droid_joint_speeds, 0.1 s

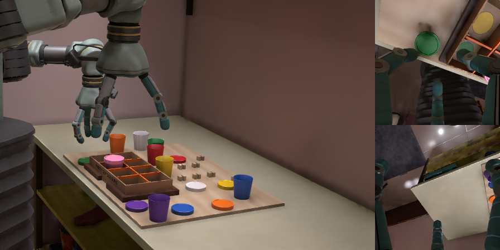R joints 112 4 -87 84 -109 119 131, 448 57 312, 0 0 -100, 0 100 0, 142, tips 0 -82 147, 71 41 147, -71 41 147. L joints 98 140 -96 126 -133 113 -33, 48 572 100, 0 0 -100, 95 31 0, 66, tips 0 40 146, 36 -21 147, -36 -20 147. Torso joints 363. Base. Camera 1019 -914 598, -40 88 -25, 90 42 6

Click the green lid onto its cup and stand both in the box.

[0.00, 0.00, 0.00, 0.00, 0.00, 0.00, 0.00, 0.00, 0.000, 0.000, 0.000, 0.000, 0.000, 0.000, 0.000, 0.000, 0.000, 0.01, 0.05, -0.07, -0.03, -0.02, -0.08, 0.05, 0.54, 0.000, 0.000, 0.000, 0.000, 0.000, 0.000, 0.000, 0.000, 0.000, 0.000, 0.000, 0.000, 0.00]
